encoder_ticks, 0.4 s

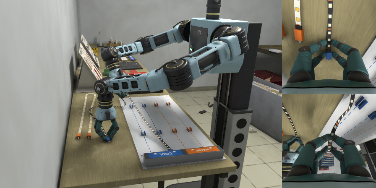R joints 63 35 -70 85 -84 83 14, 467 -75 110, -25 43 -87, -87 -50 0, 0, tips 19 -1 131, 19 7 133, -19 4 132, -19 -5 132. L joints 68 21 -84 58 73 -76 46, 571 154 11, 1 0 -100, -99 -15 -1, 10, tips 19 13 131, 19 -13 131, -19 -15 131, -19 15 131. Torso joints 777. Base. Camera 620 1126 542, -19 -92 -33, -98 20 1
2761,2442,1247,3011,1097,2990,2209,0,19,-1,131,19,7,133,-19,4,132,-19,-5,132,2816,2292,1087,2706,2879,1179,2572,10,19,13,131,19,-13,131,-19,-15,131,-19,15,131,777,0,0,2048

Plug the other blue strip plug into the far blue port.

2761,2442,1247,3011,1097,2990,2209,0,19,29,107,19,-39,92,-19,-38,92,-19,38,92,2816,2292,1087,2706,2879,1179,2572,0,19,-6,121,19,18,113,-19,15,113,-19,-16,113,777,0,0,2048
